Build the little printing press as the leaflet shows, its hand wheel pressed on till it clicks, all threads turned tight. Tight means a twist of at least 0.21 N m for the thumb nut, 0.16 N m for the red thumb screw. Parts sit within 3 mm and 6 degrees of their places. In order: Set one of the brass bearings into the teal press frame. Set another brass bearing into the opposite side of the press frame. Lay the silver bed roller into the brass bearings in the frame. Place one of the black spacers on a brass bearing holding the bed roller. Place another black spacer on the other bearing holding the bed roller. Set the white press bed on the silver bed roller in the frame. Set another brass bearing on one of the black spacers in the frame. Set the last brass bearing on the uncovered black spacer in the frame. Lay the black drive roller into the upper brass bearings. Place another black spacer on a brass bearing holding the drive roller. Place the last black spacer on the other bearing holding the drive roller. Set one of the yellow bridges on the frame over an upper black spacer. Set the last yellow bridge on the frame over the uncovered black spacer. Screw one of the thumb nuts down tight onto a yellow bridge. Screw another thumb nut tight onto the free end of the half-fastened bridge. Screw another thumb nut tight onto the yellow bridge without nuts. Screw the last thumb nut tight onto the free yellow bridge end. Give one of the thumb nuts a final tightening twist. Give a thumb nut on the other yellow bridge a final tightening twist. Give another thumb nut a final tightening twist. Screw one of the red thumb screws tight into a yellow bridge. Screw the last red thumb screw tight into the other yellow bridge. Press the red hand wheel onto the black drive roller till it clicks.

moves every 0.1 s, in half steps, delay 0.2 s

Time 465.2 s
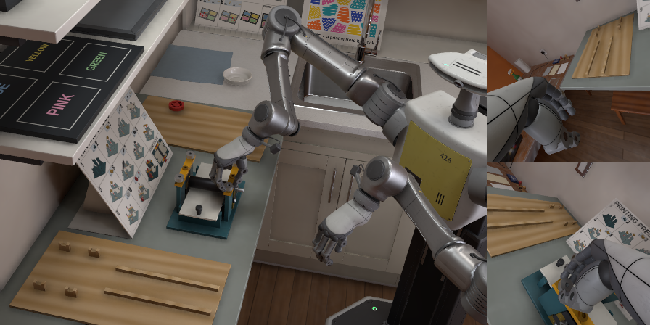C537 R513777584500600500402500481018t516534634i527567635m509568635r490544565e549697676 L575766512500600500585500553030t515472634i525426635m507427635r489426631e645730451

R506496494500526500500t505538482i495482493m493480490
R505496496502512501500t505536484i495483494m495481491r500501498
Rt504534485i496484494
Rt504533486m500481491r499501499
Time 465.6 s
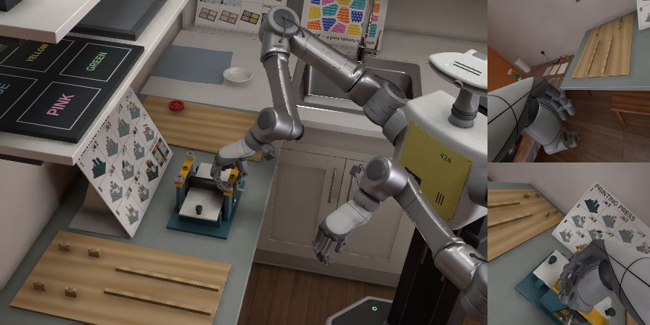C537 R513777584500600499400500505018t516534634i527567635m507569636r490545562e546694667 L575767512500600500585500553030t515472634i525426635m507427635r489426631e645730451

R503498502500502500500t504533486r499501499
R503498502500510500500t504534486i497484494
R503496502500518500500t504534486
R503498502500524500500t504534486
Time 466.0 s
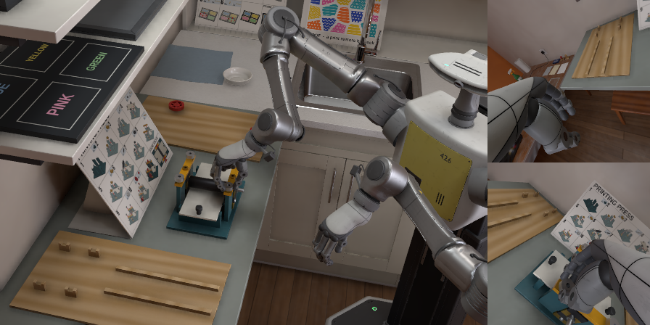C537 R513777584500600500400500507017t516534634i526566635m507569636r489546560e546693666 L575766512500600500585500553030t515472634i525426635m507427635r489426631e645730451

R503498502500524500500t504533485
Rt504533486i497486495
Rt504532486
Rt504533485i496485494m498479490
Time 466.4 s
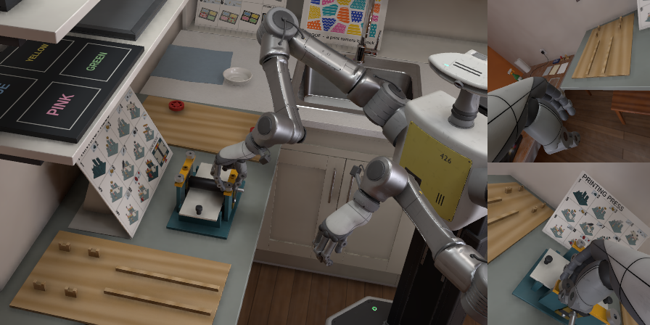C537 R513777583500600499402500522017t516534634i527565635m508570636r489546560e545692662 L575767512500600501585500553030t515472634i525426635m507427635r489426631e645730451

Rt504534485
Rt503526490i497489496m498483493
Rt501509498i500496499m499494498
Rt500499500i501500500m501500500
Ri500501500m501500500
Rm500501500
R503498502t500500499i500500499
